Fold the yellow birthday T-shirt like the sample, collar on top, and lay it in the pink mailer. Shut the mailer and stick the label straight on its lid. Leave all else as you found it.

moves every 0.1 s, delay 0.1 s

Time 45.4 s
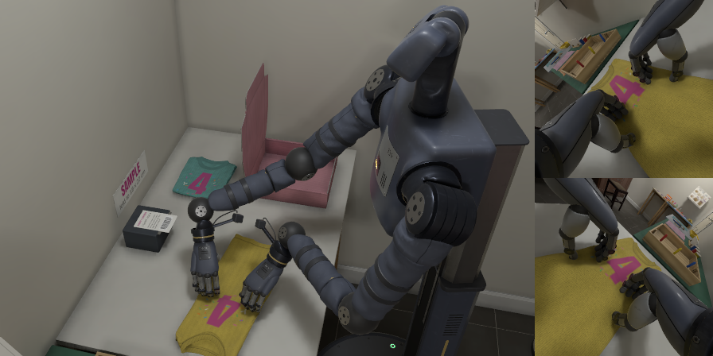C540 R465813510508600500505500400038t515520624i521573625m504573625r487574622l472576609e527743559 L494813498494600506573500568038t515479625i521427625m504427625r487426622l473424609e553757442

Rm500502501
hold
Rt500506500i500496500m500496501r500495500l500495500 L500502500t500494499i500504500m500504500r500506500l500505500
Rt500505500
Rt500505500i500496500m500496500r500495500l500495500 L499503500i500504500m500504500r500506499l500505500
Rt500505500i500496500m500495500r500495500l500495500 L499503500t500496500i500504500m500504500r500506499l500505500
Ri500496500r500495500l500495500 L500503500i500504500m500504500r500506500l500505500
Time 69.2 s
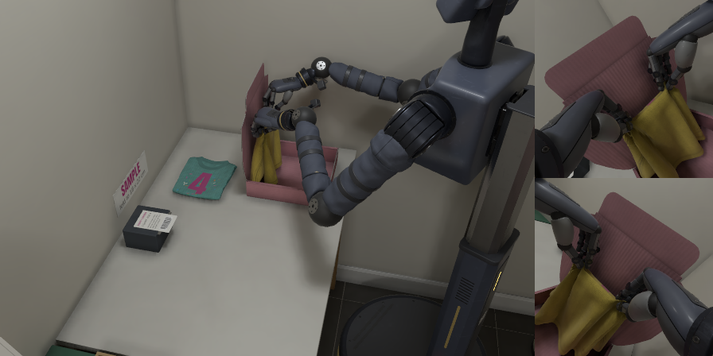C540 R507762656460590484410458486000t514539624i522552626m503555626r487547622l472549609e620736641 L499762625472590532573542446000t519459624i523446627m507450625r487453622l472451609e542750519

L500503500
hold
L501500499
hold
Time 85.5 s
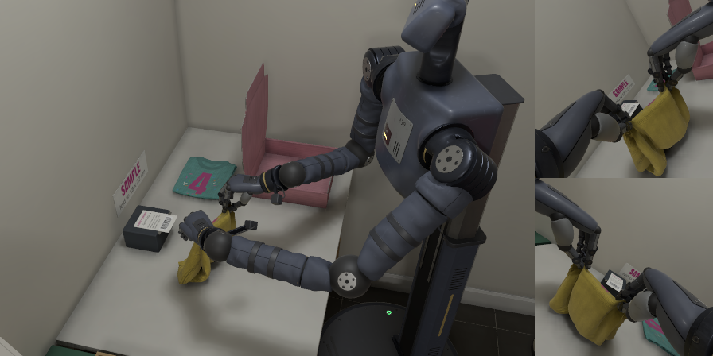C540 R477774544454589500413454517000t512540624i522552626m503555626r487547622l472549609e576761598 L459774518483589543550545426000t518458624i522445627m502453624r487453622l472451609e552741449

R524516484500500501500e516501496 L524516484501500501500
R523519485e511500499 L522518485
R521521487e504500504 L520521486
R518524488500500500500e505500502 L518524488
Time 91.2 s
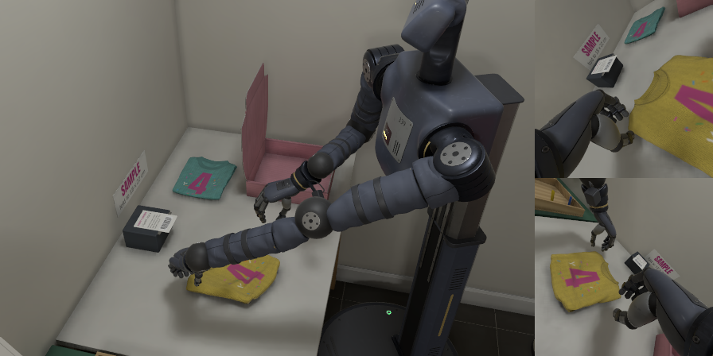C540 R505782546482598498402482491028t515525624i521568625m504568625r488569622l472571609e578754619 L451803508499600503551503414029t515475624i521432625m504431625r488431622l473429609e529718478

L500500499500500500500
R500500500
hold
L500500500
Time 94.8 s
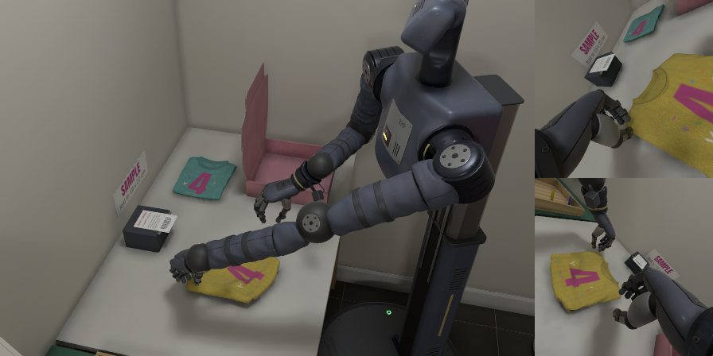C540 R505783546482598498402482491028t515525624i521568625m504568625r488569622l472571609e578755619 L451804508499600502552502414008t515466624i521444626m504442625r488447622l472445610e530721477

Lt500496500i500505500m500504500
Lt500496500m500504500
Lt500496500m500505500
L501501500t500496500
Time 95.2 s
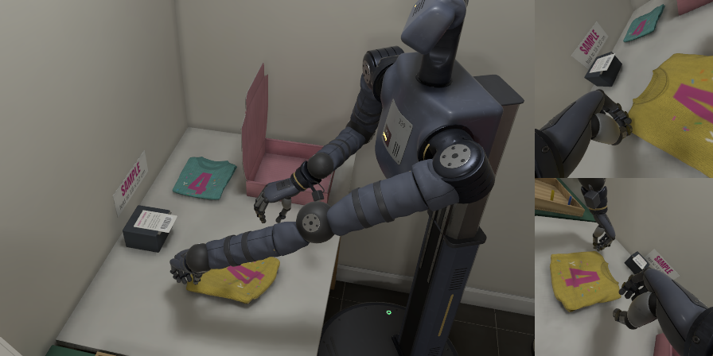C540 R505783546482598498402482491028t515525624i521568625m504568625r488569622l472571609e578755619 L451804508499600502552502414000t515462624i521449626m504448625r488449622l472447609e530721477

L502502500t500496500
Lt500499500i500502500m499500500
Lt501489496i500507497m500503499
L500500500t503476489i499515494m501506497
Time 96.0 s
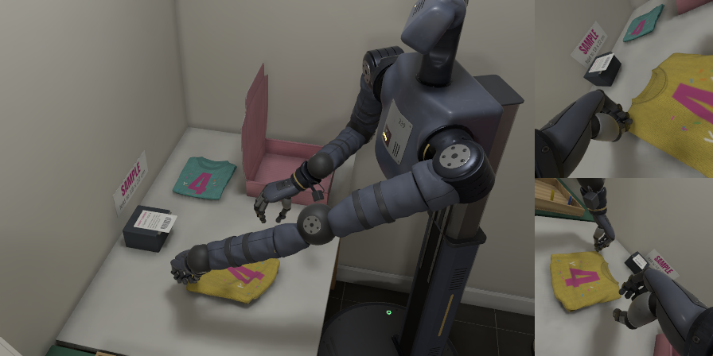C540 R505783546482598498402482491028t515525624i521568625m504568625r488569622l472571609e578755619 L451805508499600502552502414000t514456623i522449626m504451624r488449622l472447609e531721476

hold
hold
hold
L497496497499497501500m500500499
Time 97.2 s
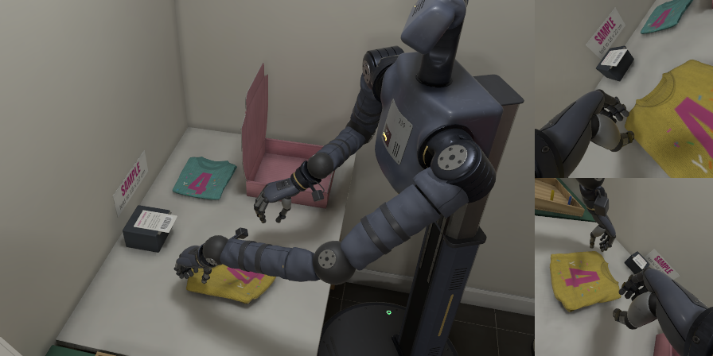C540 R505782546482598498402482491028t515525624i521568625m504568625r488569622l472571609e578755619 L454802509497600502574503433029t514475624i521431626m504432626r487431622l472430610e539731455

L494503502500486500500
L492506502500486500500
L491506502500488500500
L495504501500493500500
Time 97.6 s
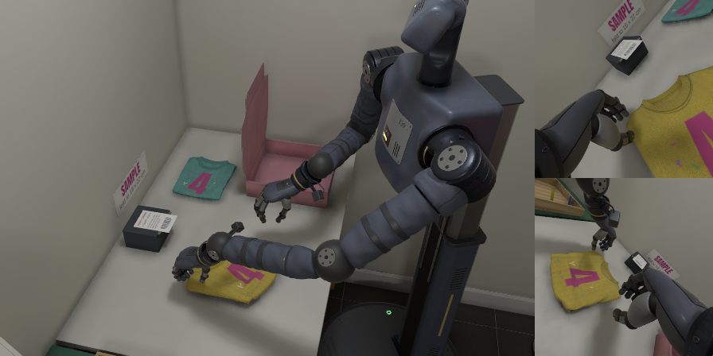C540 R505783546482598498402482491028t515525624i521568625m504568625r488569622l472571609e578755619 L451804510497600501586503450028t515475624i521432626m504432626r487431622l472429610e539732459

hold
hold
hold
L500499500
R500499500e498504500 Le498501496
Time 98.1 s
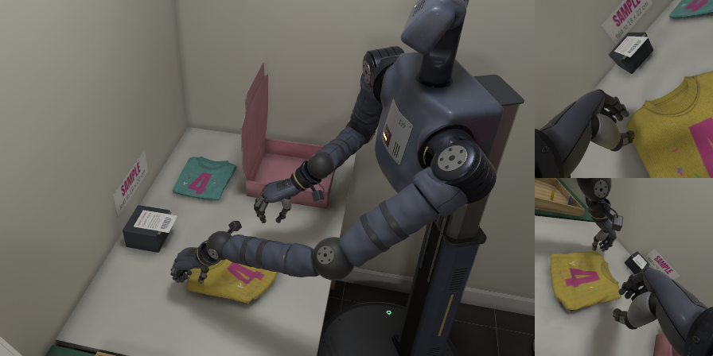C540 R505782546482598498402482491028t515525624i521568625m504568625r488569622l472571609e578755619 L451804510497600501587503451028t515475624i521432626m504432626r487431622l472429610e539732459

Re497509499 Le498505493
Re496513499 Le499510492
Re495516498 Le499512491
Re494519497 Le499513490
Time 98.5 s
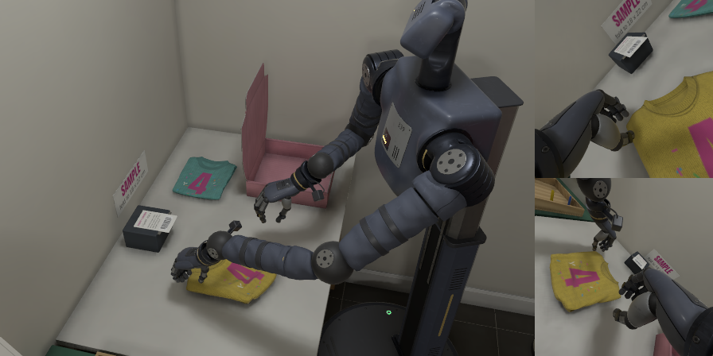C540 R505782546482598498402482491028t515525624i521568625m504568625r488569622l472571609e576760618 L451804510497600501587503451028t515475624i521432626m504432626r487431622l472429610e538735456

Re493520496 Le499514491
Re492521496 Le499514491
Re492521495 Le498514492
Re492520494 Le498513493
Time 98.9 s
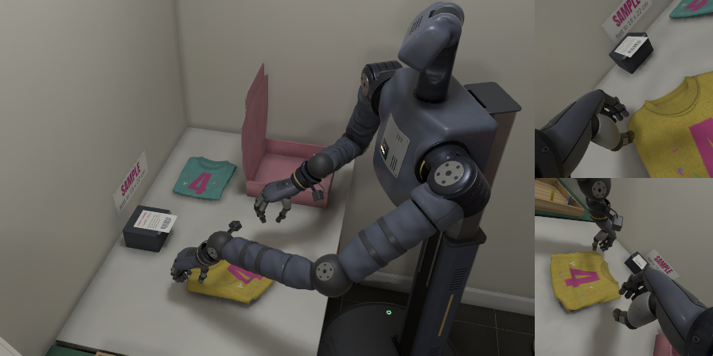C540 R505782546482598498402482491028t515525624i521568625m504568625r488569622l472571609e573769616 L451804510497600501587503451028t515475624i521432626m504432626r487431622l472429610e538742452

R500500500e492517495 Le498511494
Re493514496 Le498509495
Re495511496 L500501500e499507497
L500501500e499504499
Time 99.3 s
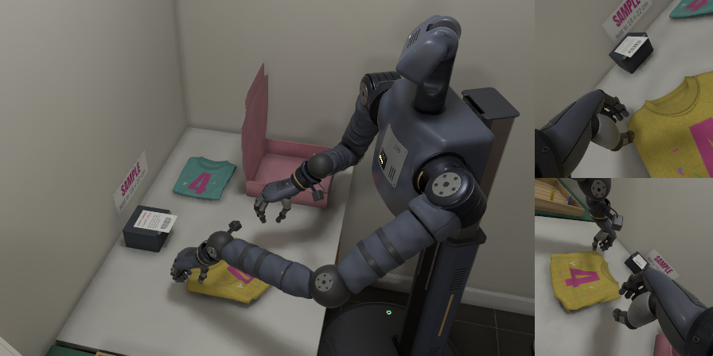C540 R505782546482598498402482491028t515525624i521568625m504568625r488569622l472571609e570776614 L451804510497600501587503451028t515475624i521432626m504432626r487431622l472429610e537746450

hold
hold
R500501500
hold
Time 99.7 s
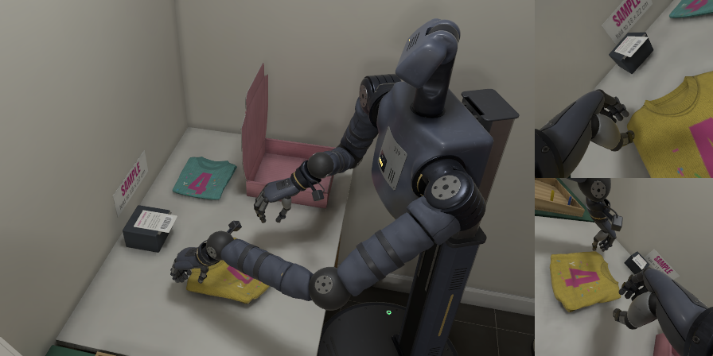C540 R505782546482598498402482491028t515525624i521568625m504568625r488569622l472571609e570776614 L451804509497600501587503451028t515475624i521432626m504432626r487431622l472429610e537746450

hold
L500503500500501500500
L499507500500504499500
L497514501499508498500
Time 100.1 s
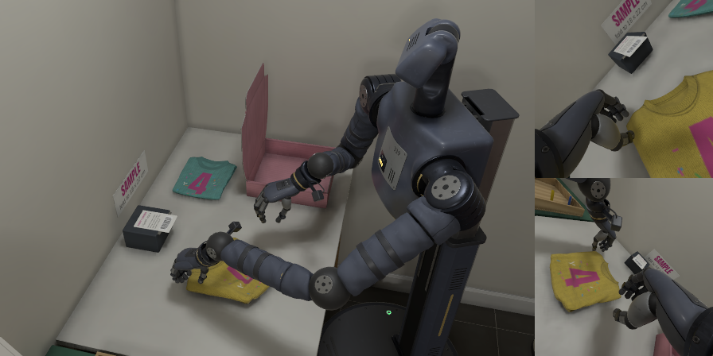C540 R505782546482598498402482491028t515525624i521568625m504568625r488569622l472571609e570776614 L451806509498600501586503449028t515475624i521432626m504432626r487431622l472429610e537746451

L496519501499511498500
L497516501499510499500
L498510501500506500500
hold
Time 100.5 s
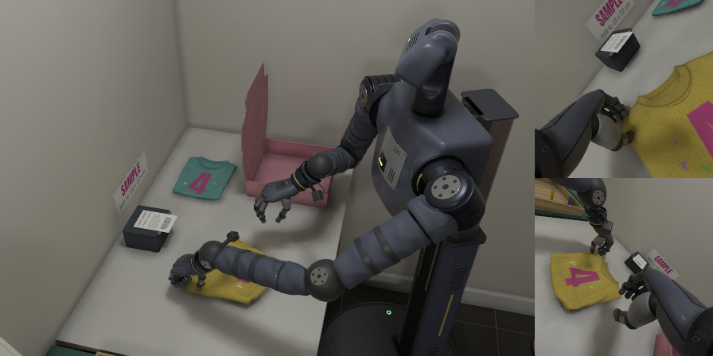C540 R505783546482598498402482491028t515525624i521568625m504568625r488569622l472571609e570776614 L449812510500600500578500438028t515475624i521432625m504432626r487431622l472429610e535746456

L501502500500501500500
L500500499
hold
hold
L500502500
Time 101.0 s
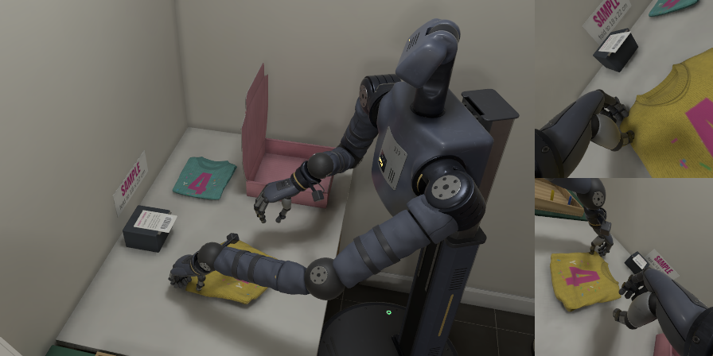C540 R505783546482598498402482491028t515525624i521568625m504568625r488569622l472571609e570776614 L449812510500600500578500437028t515475624i521432625m504432626r487431622l472429610e535746457

L500503500
L500503500
L500503500
hold
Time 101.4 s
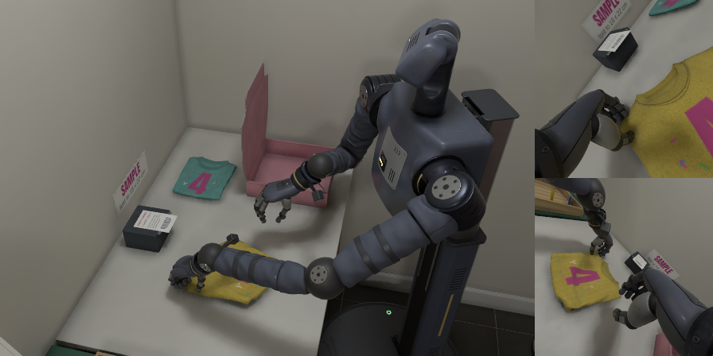C540 R505782546482598498402482491028t515525624i521568625m504568625r488569622l472571609e570776614 L449813510500600500578500437028t515475624i521432625m504432626r487431622l472429610e535746457

hold
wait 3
Lt500496500i500504500m500504500r500504500l500504500
L500503500t500494500i500505500m500506500r500506500l500505500
Li500505500r500506500l500505500
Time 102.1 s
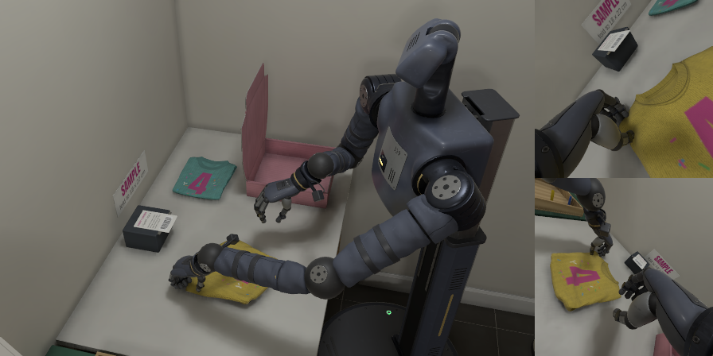C540 R505782546482598498402482491028t515525624i521568625m504568625r488569622l472571609e570776614 L449813510500600500578500437023t515473625i521435626m504435626r487435622l472432610e535746458

Lt500495500i500506500m500506500r500506500l500506500
L500502500t500495500i500506500m500506500r500506500l500506500
Lt500494500i500506500m500506500r500506500l500506500
Lt500494499i500507499m500506499r500506500l500506500
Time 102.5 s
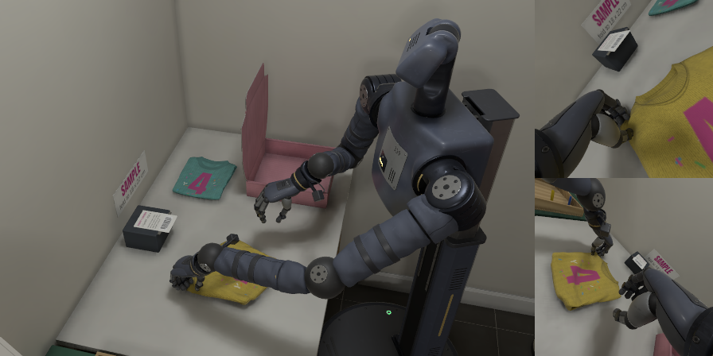C540 R505783546482598498402482491028t515525624i521568625m504568625r488569622l472571609e570776614 L449813510500600500578500437013t515469625i521441626m504442626r487442622l472439610e535746458

Lt500493499i500507499m500506499r500506500l500506500
Lt500492499i500507499m500506499r500506499l501506500
Lt500497500i500506500m500505500r500506499l501506500
Lt500499499i500506499m500506499r500505500l500506499
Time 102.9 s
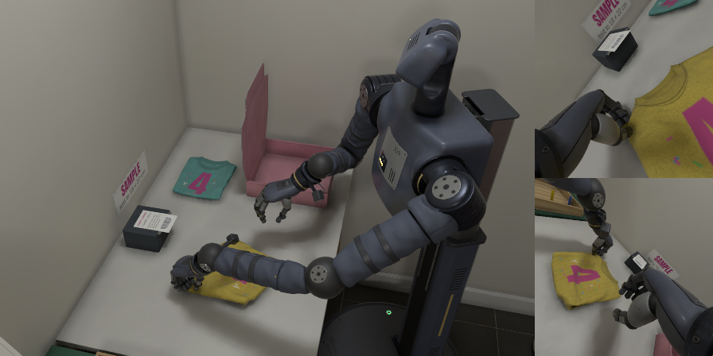C540 R505782546482598498402482491028t515525624i521568625m504568625r488569622l472571609e570776614 L449813510500600500578500437005t514467625i521446626m504447626r487450621l472447610e535746458

Li500507498m500506499
L501503499t502482495i499509497m501504498
Lt504466487i498515493m501506496
Lt507455476i497522488m501510493
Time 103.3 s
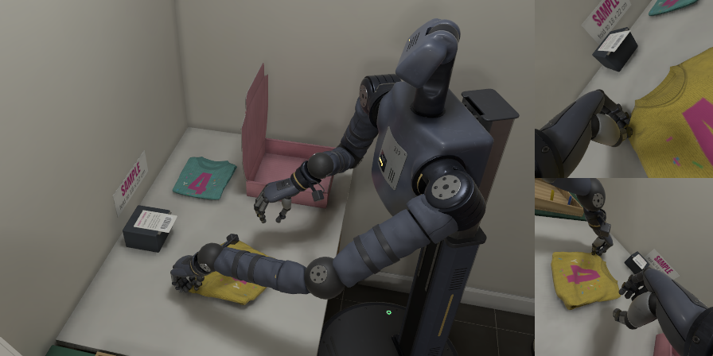C540 R505783546482598498402482491028t515525624i521568625m504568625r488569622l472571609e570776614 L449813510500600500578500437000t515464625i522449626m504450625r487453622l472451609e535746457

L500503499t506458477i497523488
hold
L500503500m503510495
Lt506460477i497525487
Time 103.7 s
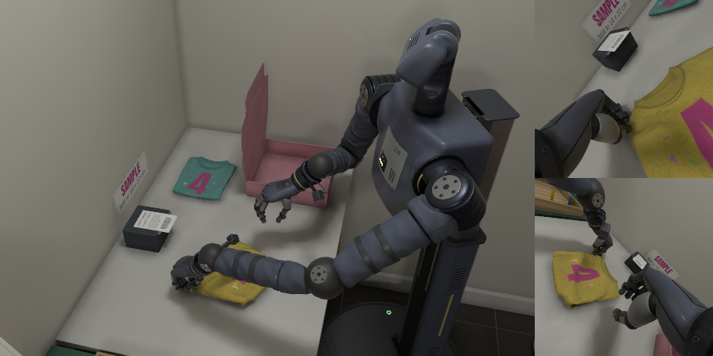C540 R506782546482598498402482491028t515525624i521568625m504568625r488569622l472571609e570776614 L449813510500600500578500437000t515461624i521447626m503450625r487453622l472451609e535746457

hold
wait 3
L501501500
L502497499
L502490498
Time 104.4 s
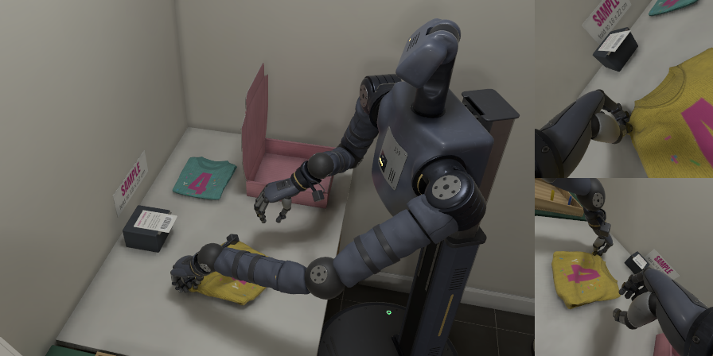C540 R505783546482598498402482491028t515525624i521568625m504568625r488569622l472571609e570776614 L449813510500600500578500437000t517461624i522447626m508450625r487453622l472451609e535746457

L504484497499500499500
L506478496499499498500
L509477493498498497500
L512478492498497497500
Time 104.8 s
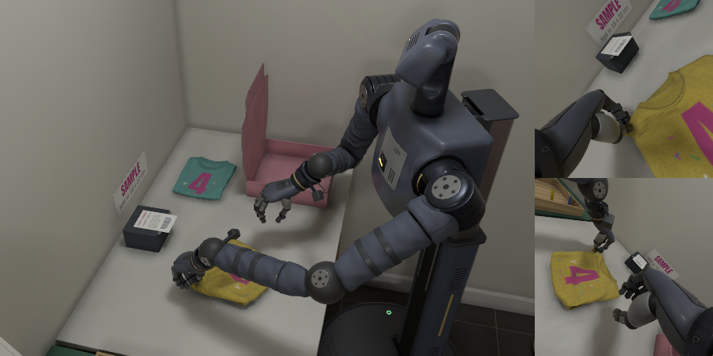C540 R505783546482598498402482491028t515525624i521568625m504568625r488569622l472571609e570776614 L452805508502600499579498438000t517461624i522447626m508450625r487453622l472451609e535744450

L513480490498497497500
L514484490498498497500
L513487491498499497500
L510492494
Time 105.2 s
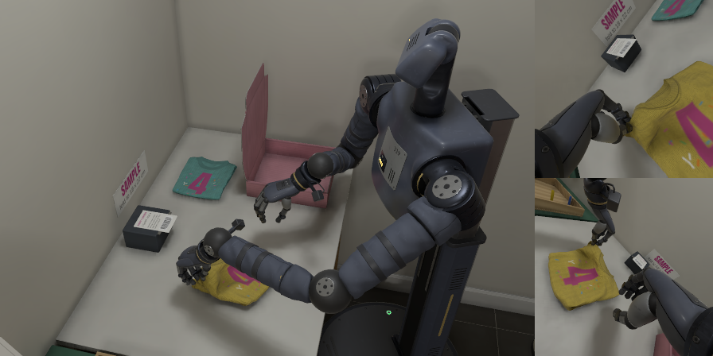C540 R505783546482598498402482491028t515525624i521568625m504568625r488569622l472571609e570776614 L457797504506600496581493441000t517461624i522447626m508450625r487453622l472451609e537742443

L505495497499499499500
L503498498
hold
hold
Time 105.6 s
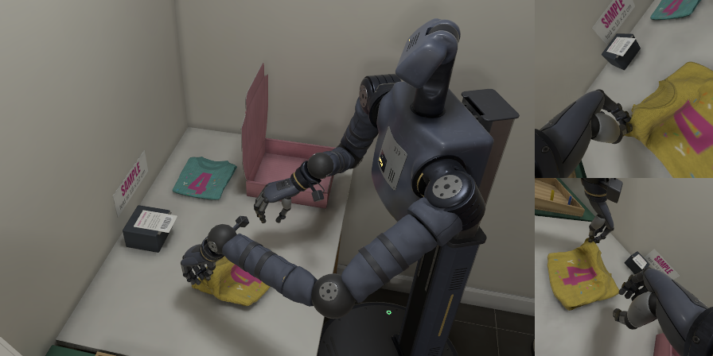C540 R505783546482598498402482491028t515525624i521568625m504568625r488569622l472571609e570776614 L460795502507600494581491442000t517461624i522447626m508450625r487453622l472451609e538742441

hold
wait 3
L502497499
L504493498501499500500
L508485495501497501500
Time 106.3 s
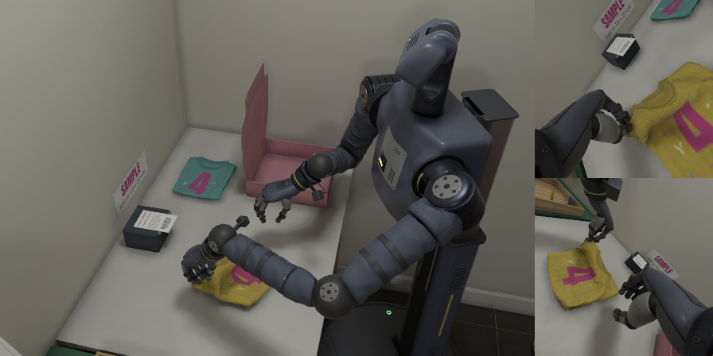C540 R505783546482598498402482491028t515525624i521568625m504568625r488569622l472571609e570776614 L461794502507600495581491442000t517461624i522447626m508450625r487453622l472451609e538741440

L512479493501496501500
L515475490501495502500e508493478
L518473488501494502500
L520472487501493502500
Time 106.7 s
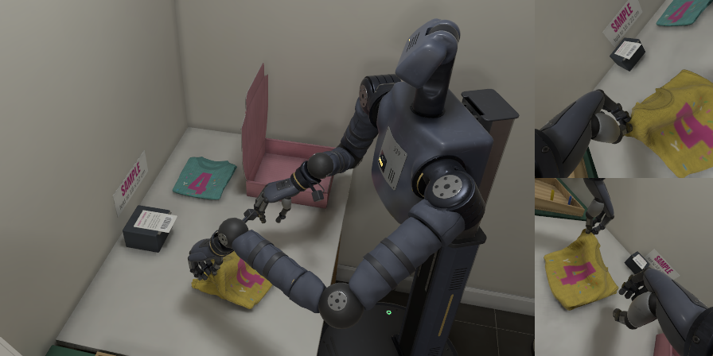C540 R505783546482598498402482491028t515525624i521568625m504568625r488569622l472571609e570776614 L467784498504600497586495449000t517461624i522447626m508450625r487453622l472451609e542739431

L521473486501493502500
L523477484501493502500
L525482482501492502500
L527489479502491502500
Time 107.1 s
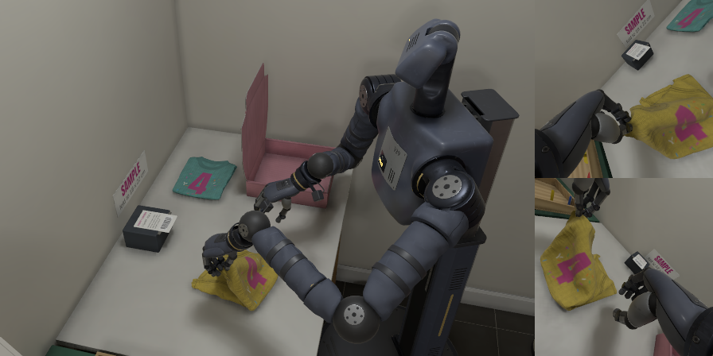C540 R505783546482598498402482491028t515525624i521568625m504568625r488569622l472571609e570776614 L477774491501600499591499459000t517461624i522447626m508450625r487453622l472451609e549737420

L528495477502491503500
L528499477501491503500
L528501476501491504500
L527502476501491504500
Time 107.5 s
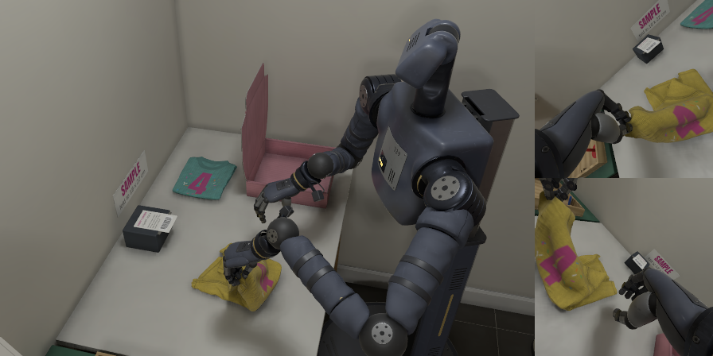C540 R505783546482598498402482491028t515525624i521568625m504568625r488569622l472571609e570776614 L489772481495600501596505472000t517461624i522447626m508450625r487453622l472451609e563738410

L527502475501492504500
L526503475500492504500e534491480
L526505474500492503500
L525505474501492503500
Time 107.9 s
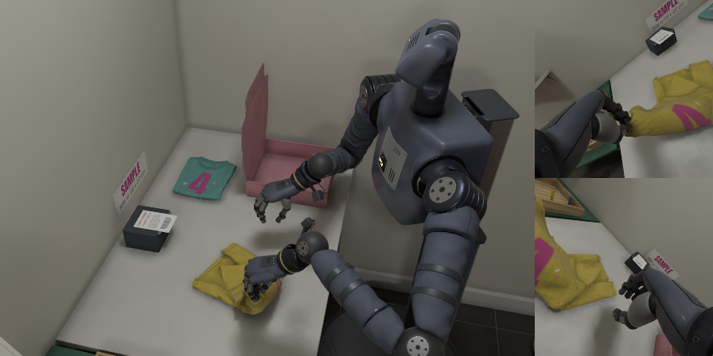C540 R505782546482598498402482491028t515525624i521568625m504568625r488569622l472571609e570776614 L500774470489599501598511484000t517461624i522447626m508450625r487453622l472451609e579735401

L524506475501492503500
L522507477501493503500
L519507480500495503500
L513505486500497502500
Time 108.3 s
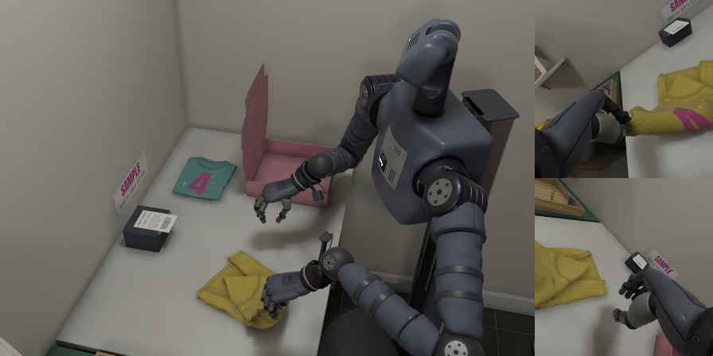C540 R505783546482598498402482491028t515525624i521568625m504568625r488569622l472571609e570776614 L510776460484599501598516494000t517461624i522447626m508450625r487453622l472451609e594730395

L507503492500498501500
L503501496
hold
hold
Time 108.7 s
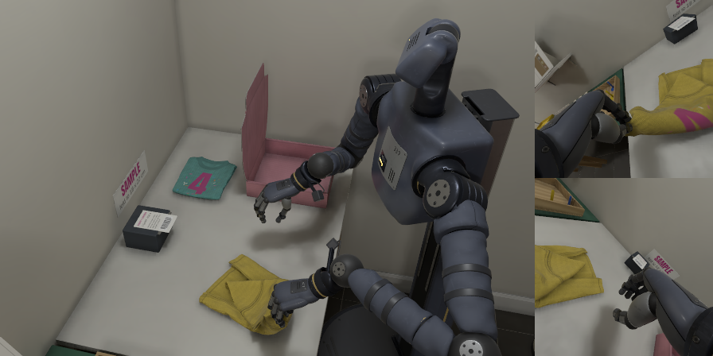C540 R505783546482598498402482491028t515525624i521568625m504568625r488569622l472571609e570776614 L511777457483598501598517496000t517461624i522447626m508450625r487453622l472451609e597728394

hold
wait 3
R496500497500498500500
R492500494500496499500
R485500488501493499500
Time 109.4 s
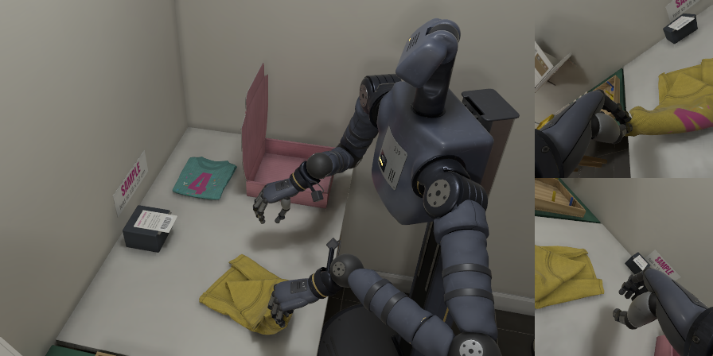C540 R504783544482598497402482488028t515525624i521568625m504568625r488569622l472571609e568776614 L511777457483598501598517496000t517461624i522447626m508450625r487453622l472451609e597728394

R478501483501490498500
R473502478501488497500
R470503475501486497500
R470504474501485498500
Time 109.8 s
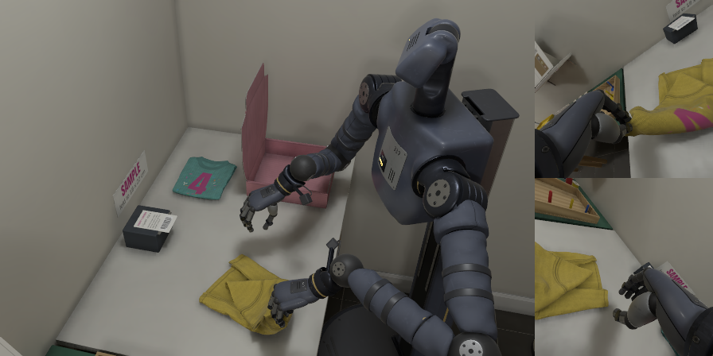C540 R493784535487599497405486470028t515525624i521568625m504568625r488569622l472571609e556775608 L511777457483598501598517496000t517461624i522447626m508450625r487453622l472451609e597728394

R471505475501485498500
R473506474501485497500
R473507474501485497500
R474508473501485498500
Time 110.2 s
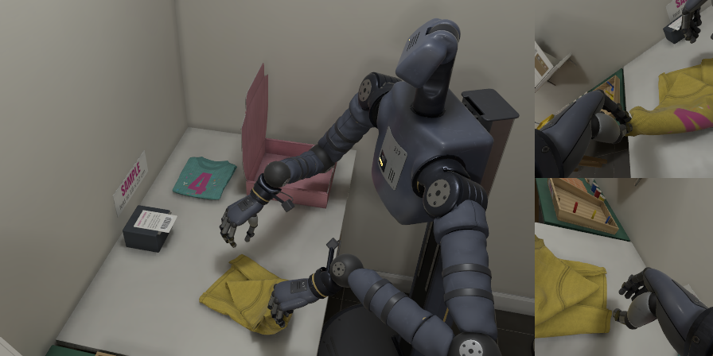C540 R480786524492600497414491449028t515525624i521568625m504568625r488569622l472571609e543771602 L511777457483598501598517496000t517461624i522447626m508450625r487453622l472451609e597728394

R475509473501485498500
R476510472501486497500
R477513471501486498500
R478517469501487499500
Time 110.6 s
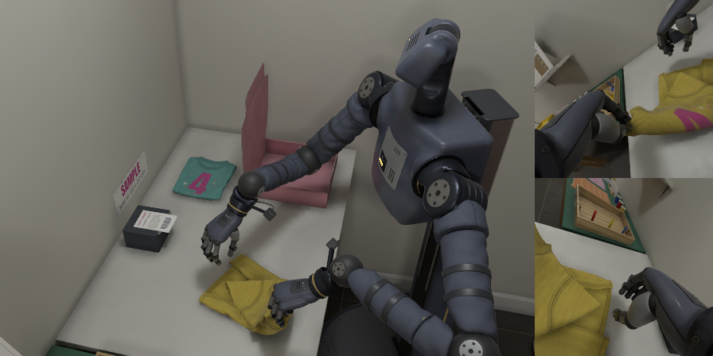C540 R470791511497600498427496432028t515525624i521568625m504568625r488569622l472571609e532766593 L511777457483598501598517496000t517461624i522447626m508450625r487453622l472451609e597728394

R478521470501488499500
R481527473501487498500
R485531477502487499500
R492533486501491500500
